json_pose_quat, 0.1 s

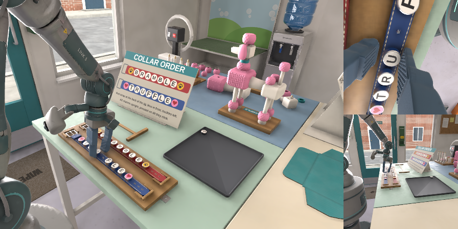R 346 148 853, -19 -1 -98, -98 0 19, 31. Base. Camera 44 -446 1370, 66 56 -50, 66 -75 4
{"arm": {"position": [0.346, 0.148, 0.853], "rotation": [0.070, 0.704, -0.704, -0.066], "gripper": 0.031}, "base": [0.000, 0.000, 0.000]}

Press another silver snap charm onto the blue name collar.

{"arm": {"position": [0.346, 0.148, 0.854], "rotation": [0.070, 0.704, -0.704, -0.067], "gripper": 0.037}}
